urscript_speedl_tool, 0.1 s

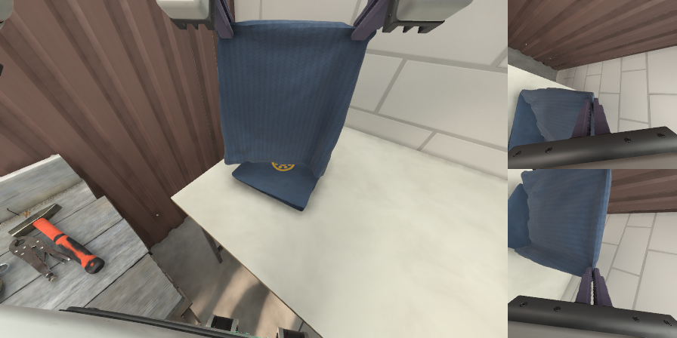R 183 38 369, 12 53 84, 7 -85 53, 6. L -51 39 404, 12 53 84, 8 -85 53, 7. Base. Head 8 46. Camera 484, 0 72 70, 100 0 0

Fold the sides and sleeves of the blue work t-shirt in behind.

speedl(in_tool([0.000, 0.000, 0.000, 0.00, 0.00, 0.00]), a=5) # right
rq_move(247) # right
speedl(in_tool([0.003, -0.001, 0.002, 0.00, 0.00, 0.00]), a=5) # left
rq_move(242) # left
set_base([0.000, 0.000, -0.44])
set_head([0.00, 0.00])
